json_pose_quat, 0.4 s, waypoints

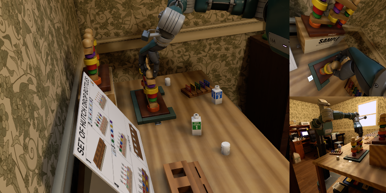R 587 -28 180, 1 3 -100, 57 -82 -2, 24, tips 13 26 124, 24 66 125, 6 65 124, -11 43 56, -22 42 51. Base. Camera 712 919 572, -9 -89 -45, -98 15 -10
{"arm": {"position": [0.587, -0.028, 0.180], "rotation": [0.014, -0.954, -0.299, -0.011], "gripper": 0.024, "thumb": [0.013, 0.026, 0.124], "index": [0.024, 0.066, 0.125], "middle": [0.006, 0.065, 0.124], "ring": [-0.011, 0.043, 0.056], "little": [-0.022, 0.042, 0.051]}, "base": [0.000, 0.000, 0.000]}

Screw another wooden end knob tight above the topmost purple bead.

{"arm": {"position": [0.587, -0.028, 0.181], "rotation": [0.011, -0.996, 0.085, -0.011], "gripper": 0.009, "thumb": [0.018, 0.045, 0.119], "index": [0.023, 0.057, 0.123], "middle": [0.006, 0.060, 0.122]}}
